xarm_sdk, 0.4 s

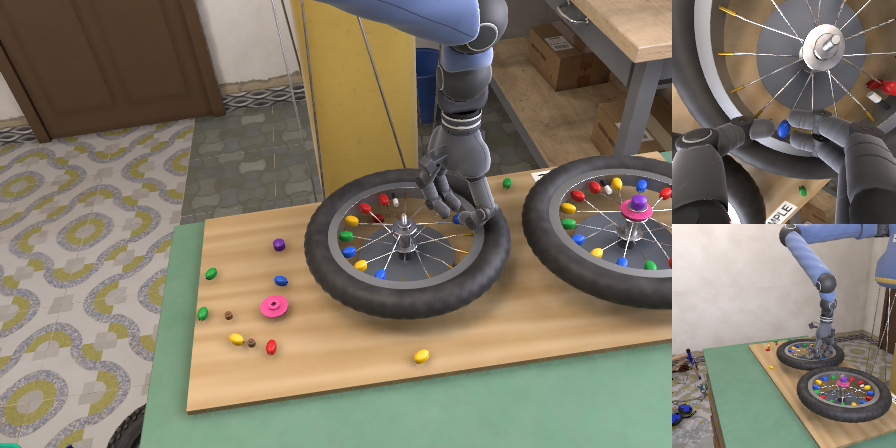R 639 -17 89, 5 -4 -100, -92 -39 -3, 16, tips 0 -22 159, 15 13 158, -15 19 161. Camera 1359 -313 789, -74 9 -67, 22 97 -11
arm.set_servo_cartesian([638.6, -17.1, 89.1, -178.3, -3.3, -66.8])
arm.set_gripper_position(89)
arm.move_thumb(0.0, -22.3, 159.0)
arm.move_index(15.2, 13.4, 158.4)
arm.move_middle(-15.2, 18.8, 160.8)

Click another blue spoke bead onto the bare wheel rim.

arm.set_servo_cartesian([638.3, -18.7, 90.9, -180.5, -3.2, -71.2])
arm.set_gripper_position(88)
arm.move_thumb(0.0, -20.7, 159.3)
arm.move_index(15.2, 18.2, 160.0)
arm.move_middle(-15.2, 17.8, 159.8)
